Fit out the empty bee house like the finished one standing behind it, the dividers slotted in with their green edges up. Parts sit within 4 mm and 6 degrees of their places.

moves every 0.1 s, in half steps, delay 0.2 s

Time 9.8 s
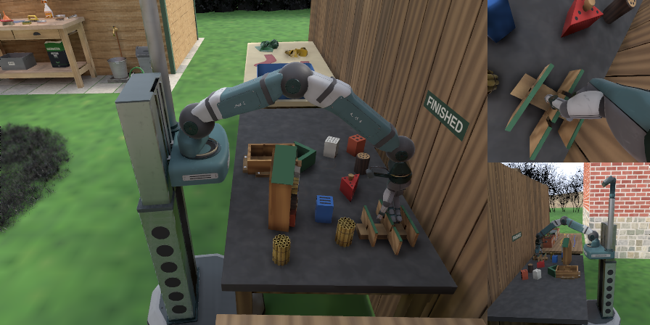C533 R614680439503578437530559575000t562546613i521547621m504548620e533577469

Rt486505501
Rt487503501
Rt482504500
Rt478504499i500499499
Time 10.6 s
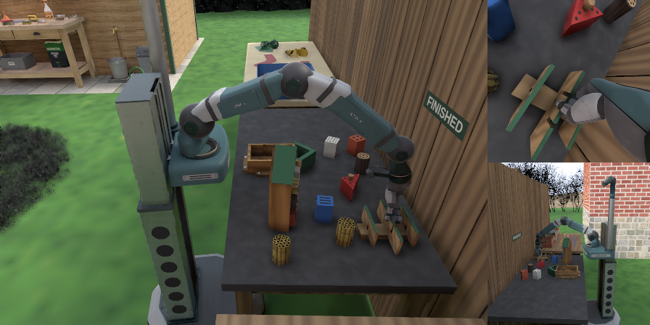C533 R613680439503578437530559575000t539555616i520548621m504548620e533577469

hold
hold
R500494500
R498482500
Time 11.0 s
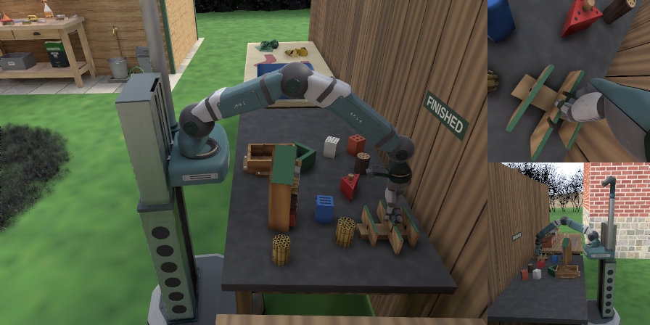C533 R614680439503578437530559575000t541555617i521548621m504548620e533577469

R496458503500496500500
R490436510498492502500
R470420535498486502500
R449418561498482502500
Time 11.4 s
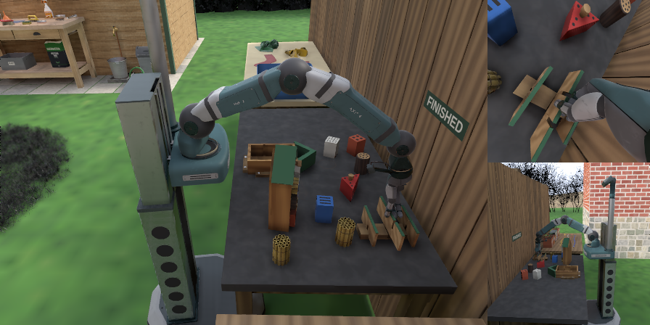C533 R613674439504577437528560575000t541554617i521548621m504548620e532574470

R435428581498478502500
R427444590499476504500
R423460593499476504500
R420470596499474504500
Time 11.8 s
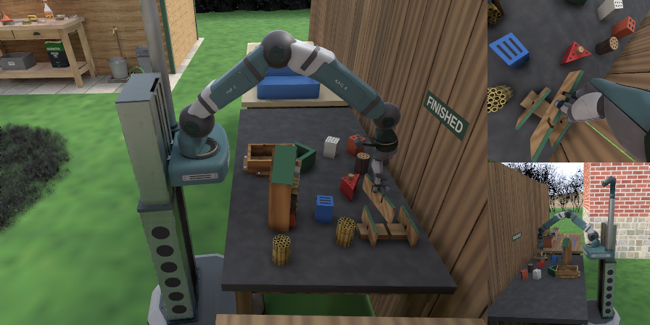C533 R601657455513577437515561578000t541554617i521548621m504548620e518553479

R418480600499472504500
R418488600499470504500
R416494601499466504500
R416496601499464504500
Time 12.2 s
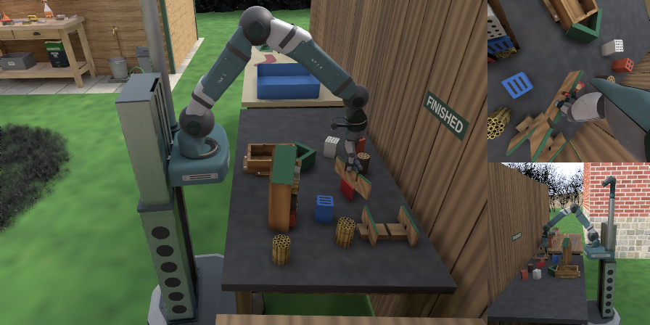C533 R584652476524576440498562578000t541554617i521548621m504548620e504542487

R417500603499462504500
R417502603499460504500
R415506603499458504500
R415508603498456502500
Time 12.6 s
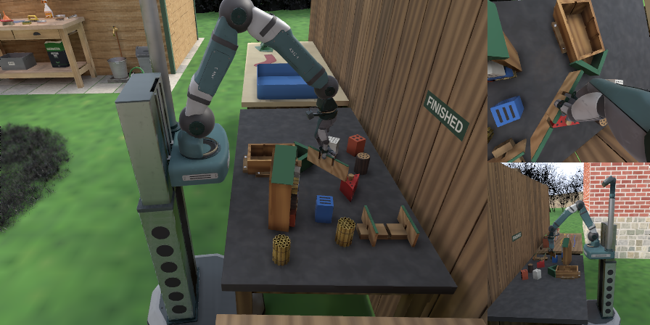C533 R570652494536576446478563575000t541554617i521548621m504548620e495537492

R414510601496454503500
R416510601496452503500
R417512603496450503500
R417514603496450503500
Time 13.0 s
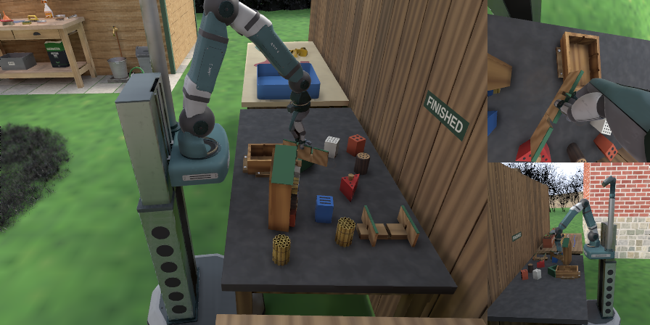C533 R553653515551576459455564562000t541554617i521548621m504548620e484533497

R416516601496450503500
R418518596496450503500
R429520582498456500500
R444522566498464500500
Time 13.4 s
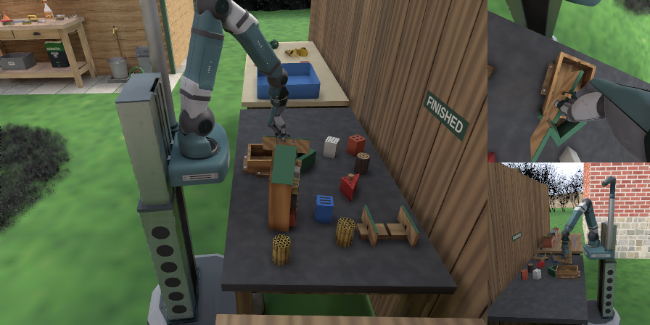C533 R537656536561576478435564541000t541554617i521548621m504548620e478532502

R461522547498476500500
R474522532500486500500
R487518517500492500500
R495512505
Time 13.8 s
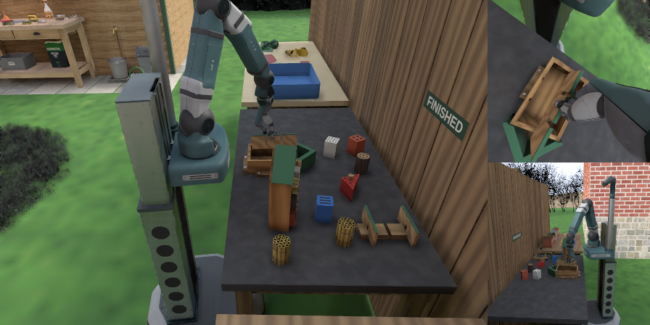C533 R527660548564576491427564524000t541554617i521548621m504548620e477533508

R498506502
hold
hold
hold
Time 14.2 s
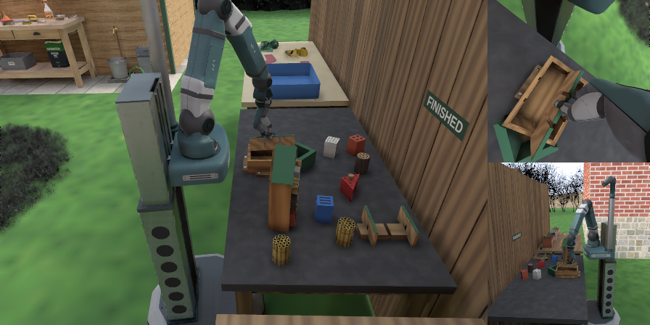C533 R526662550564576493426564523000t541554617i521548621m504548620e478534510

hold
R500502500497500505500
R498506502493502507500
R500508502493502506500
R500510500
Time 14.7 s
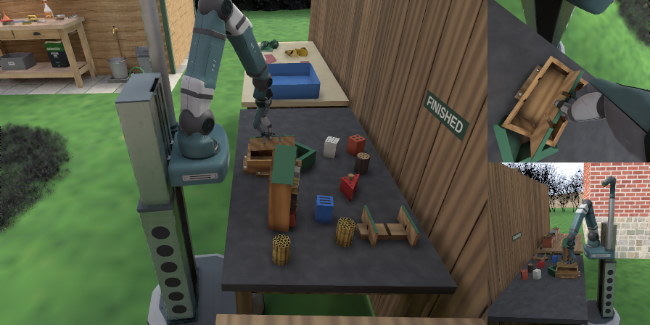C533 R526663550563577491425563522000t541554617i521548621m504548620e479534511

R500510498
R500510498
R502510498
R502510498
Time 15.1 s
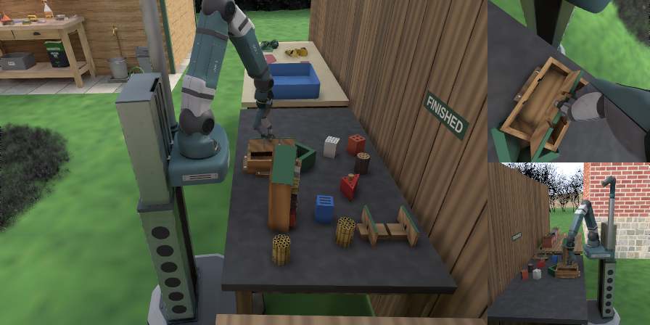C533 R526665550561578489424562521000t541554617i521548621m504548620e481535513

R499510496
R499508494500502500500
R501506496
hold
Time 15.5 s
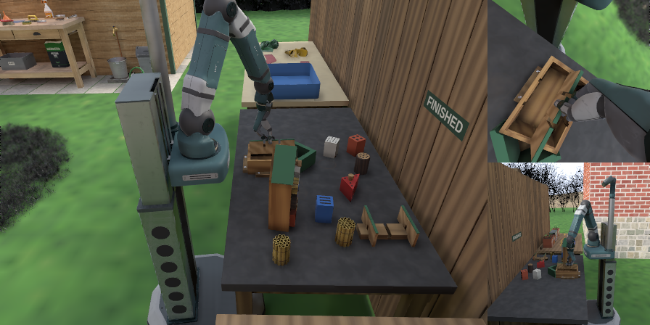C533 R526667550561578489424562521000t541554617i521548621m504548620e482536514

hold
hold
R501504496
R500510492
R500518492500502500500
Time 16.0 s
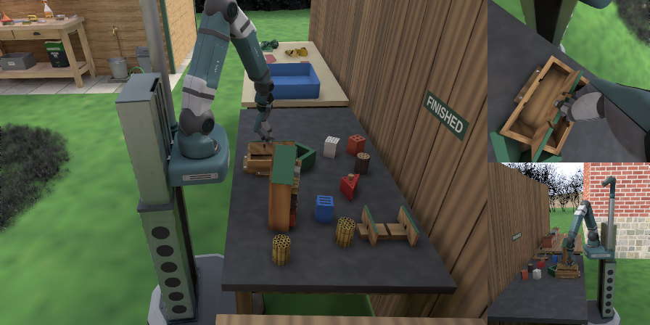C533 R526668549561578489425562521000t541554618i521548621m504548620e482536515

R503524493
R501532496
R502536498
R502538498
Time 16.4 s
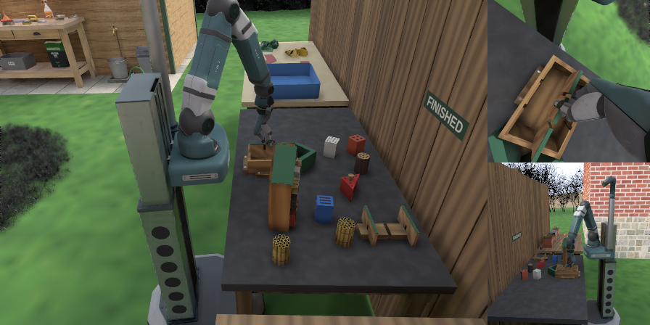C533 R526671548561578488425562522000t541554618i521547621m504548620e484538516

R500532498
R500524498
R498514498
R498506498
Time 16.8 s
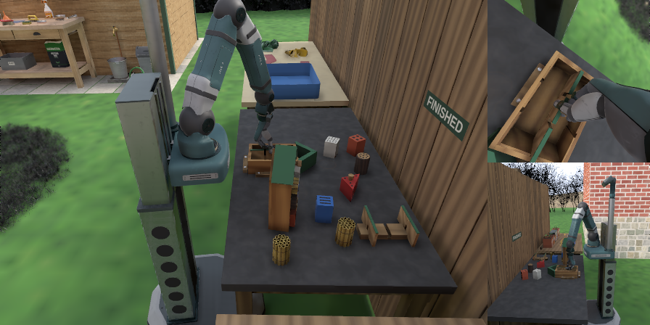C533 R526678548561578488425562522000t541553618i521547621m504548620e489541521

hold
R500502498
hold
R500500498t492489504i499501501
Rt501482504i499502502
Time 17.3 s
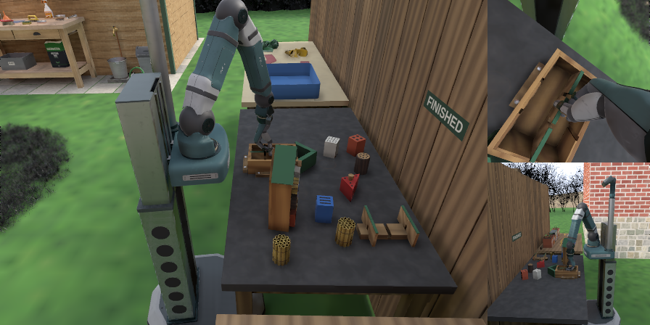C533 R526680548561578488425562522000t541553618i521546621m504548620e490542522

Rt501482503i499503502
Rt501482502i499504501
Rt501496500i500503500
Rt502507499i501501499
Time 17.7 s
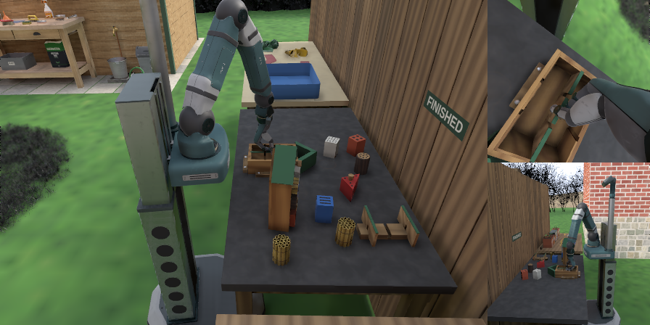C533 R526680548561578488425562522000t541539621i520548622m504548620e490542522

Rt504512498i502498498
Rt504511498i502496498
Rt505506498i501494498
Rt505503498i499493498
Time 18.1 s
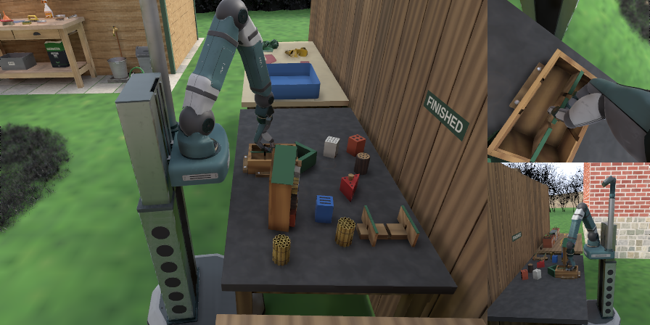C533 R526680548561578488425562522000t545541621i521549621m504548620e490542522

Rt506501498i498493499
Rt506501498i498496500
Rt506501498i499501502
Rt506501497i499507502
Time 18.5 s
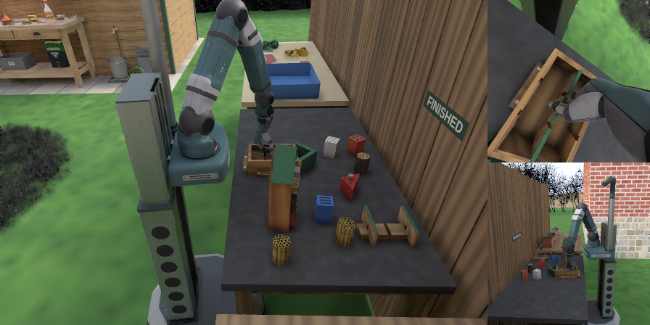C533 R526680548561578488425562522000t550545618i521543620m504548620e490542522

R500500500t506501497i499509502
R501500504t506501497i500509501
R501492506i501503500
R500478502i501498499
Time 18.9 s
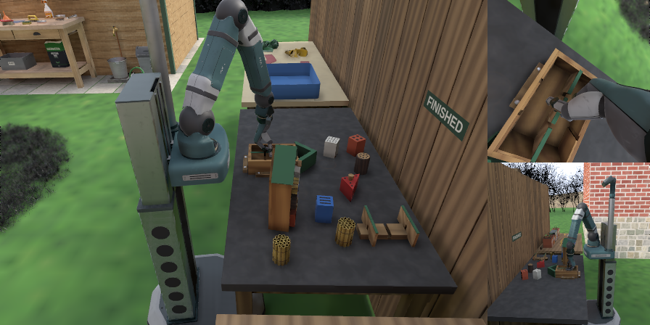C533 R526680548561578488425562522000t558546615i519547622m504548620e490542522

R508462490500506500500i501496499
R524448469502520500500
R544448444502536500500
R561464420502548500500
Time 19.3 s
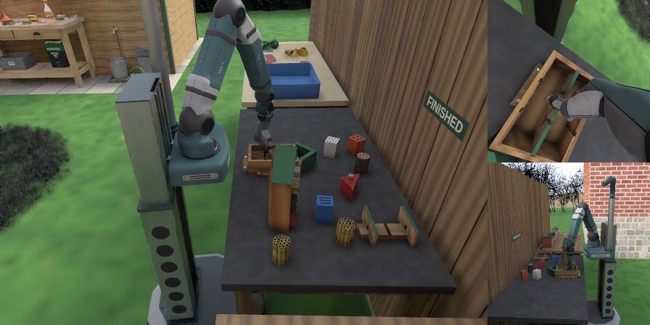C533 R527676548561578487425562523000t562546613i520549621m504548620e488540519

R573480406502554500500
R576488401502554500500
R577490399502552500500
R577490399502552500500
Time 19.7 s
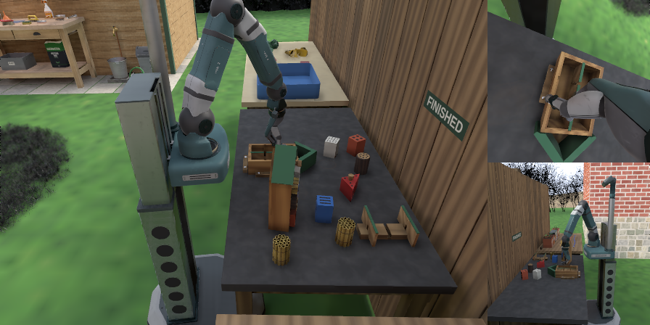C533 R538668532554578470437562546000t562546613i521548621m504548620e488536509

R579492398502552500500
R579494396502550498500
R579496396502546498500
R577496397502544498500
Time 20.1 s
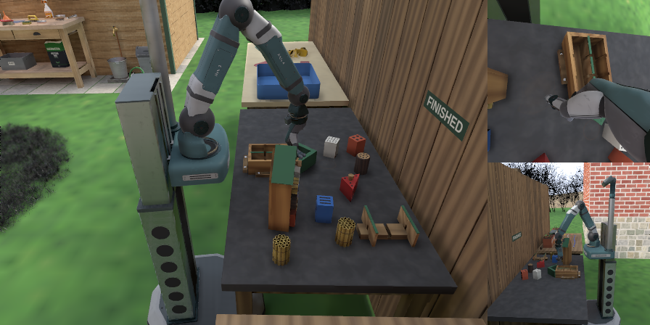C533 R553666510540578452458562567000t562546613i521548621m504548620e495538501

R579496394502542498500
R579498394502542498500
R579500394502540498500
R579500394502536498500
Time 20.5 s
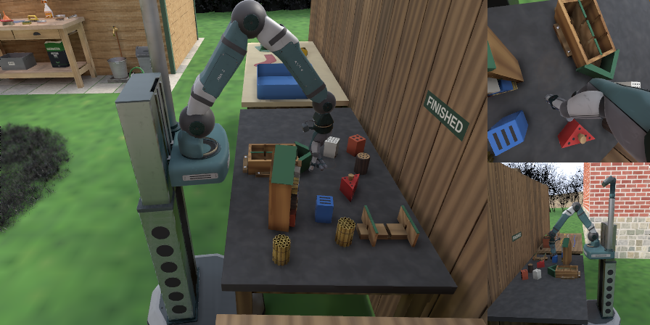C533 R568665489523579443483561577000t562546613i521548621m504548620e504542492

R579502396502534498500
R577506397502534498500
R575510399502532498500
R569516406501526496500
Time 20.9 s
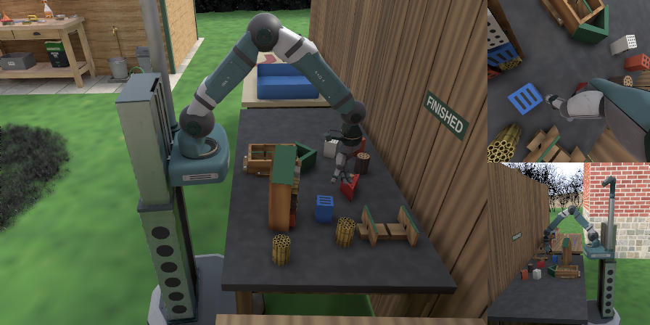C533 R584665467507579439505561579000t562546613i521548621m504548620e514549483

R554522426499520496500
R534524454500512498500
R516520478500506498500
R507510493
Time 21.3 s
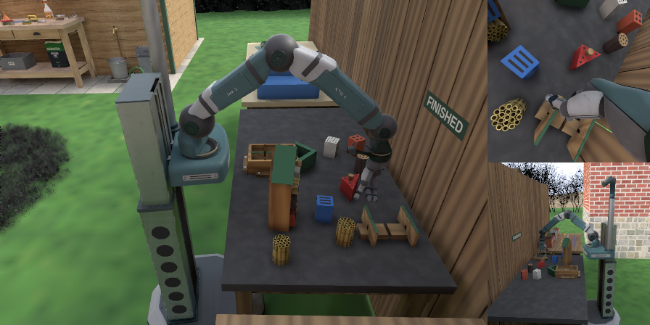C533 R597668447496579439522560577000t562546613i521548621m504548620e524561473

hold
hold
R502518500
R502536502
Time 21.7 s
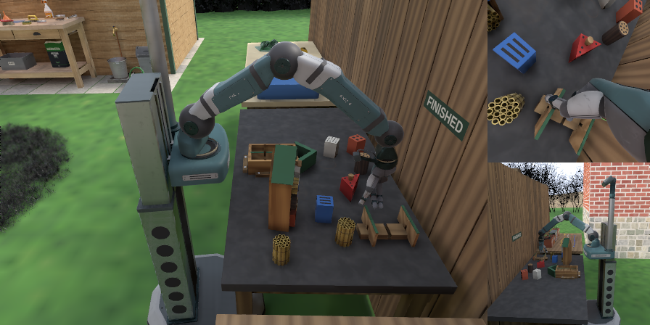C533 R599670444495579439524560576000t562546613i521548621m504548620e526564472

R502544502
R502540500
R500530500
R500516500
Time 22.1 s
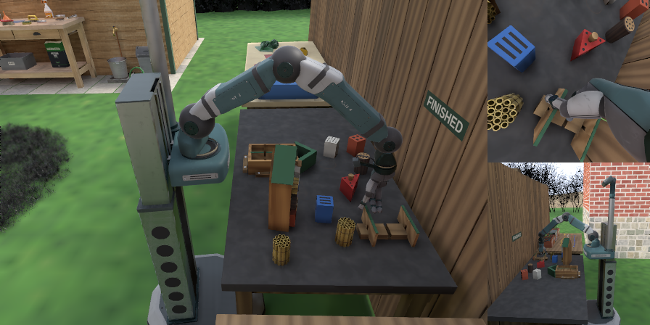C533 R600676445495579439524560576000t562546613i521548621m504548620e528567471

R500506500
R500502500
hold
hold
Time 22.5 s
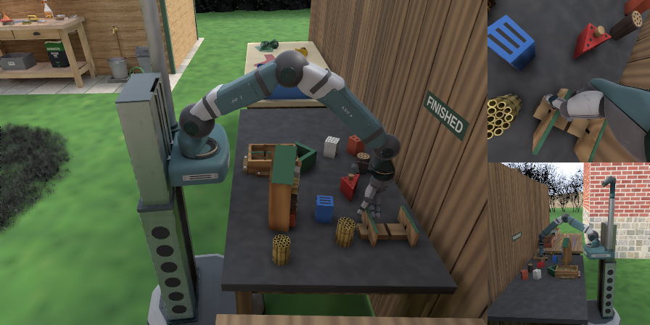C533 R600680444495579439524560576000t562546613i521548621m504548620e529569471

Rt486508501
Rt481510501
Rt483508501
Rt486504501
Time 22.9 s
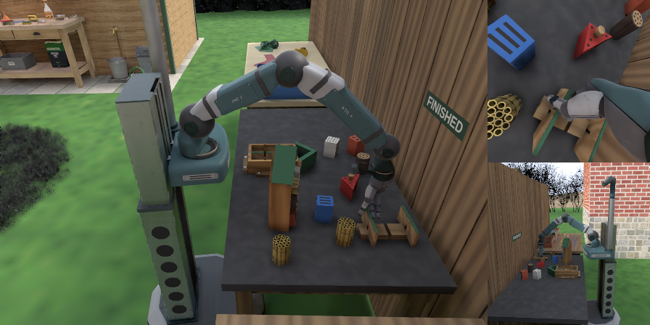C533 R600681444495579439524560576000t555550615i521548621m504548620e530569471

Rt488502501
Rt482504500i500499500
Rt478504499
Rt480504500i500498500
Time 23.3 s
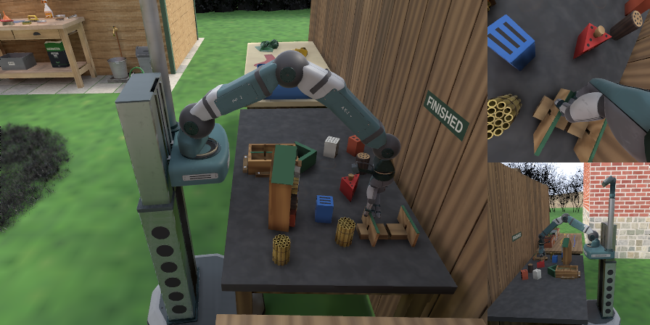C533 R600681444495579439524560576000t540555616i520548621m504548620e529569471

Rt483504500i500496499
Rt487504501
R500500500t490504501i501495497
hold
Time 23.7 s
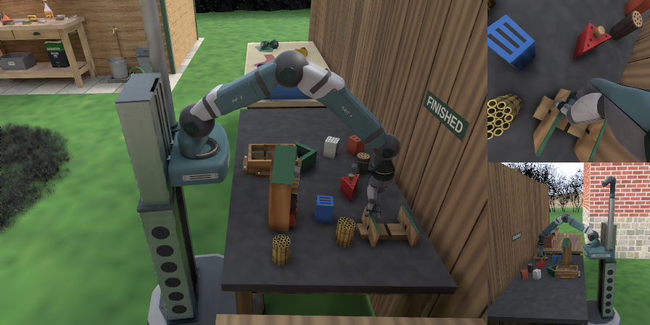C533 R600681445495579439524560576000t539554616i520548622m504548620e529569471

R500500500
R500494500
R500484500
R499468506500506502500
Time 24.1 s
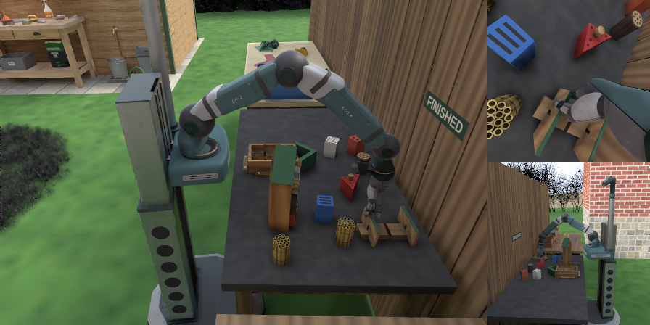C533 R600680445495579439524560576000t541554617i521548622m504548620e529569471

R493454518502510502500
R475444546503512504500
R458444574503514504500
R447450592503512504500
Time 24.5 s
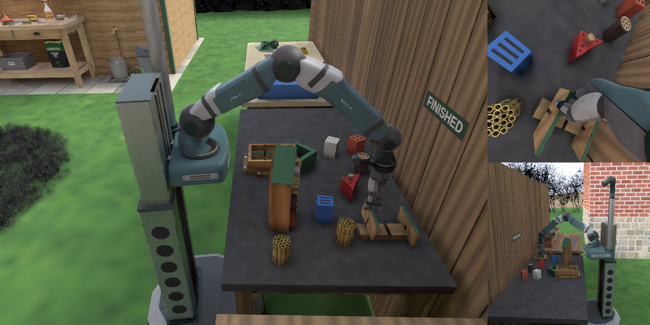C533 R599673447491580440528560575000t541554617i521548622m504548620e528566472

R444456597503508504500
R442460597
R442462597501500504500
R443466599501500506500
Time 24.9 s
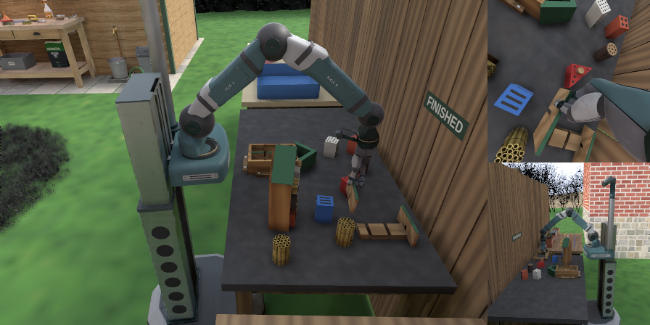C533 R587663466486581443532559575000t541554617i521548622m504548620e519554481

R443472601
R441478602501498504500
R439482602501498504500
R439486602501498504500
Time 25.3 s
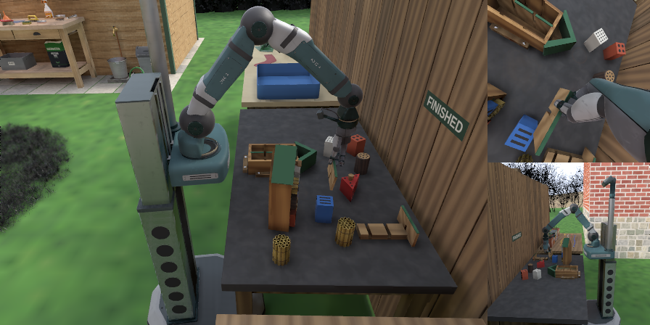C533 R574655490484581443529558576000t541554617i521548622m504548620e506543492

R440492604501498504500
R440498604499496504500
R440502604499496504500
R440508604499496504500
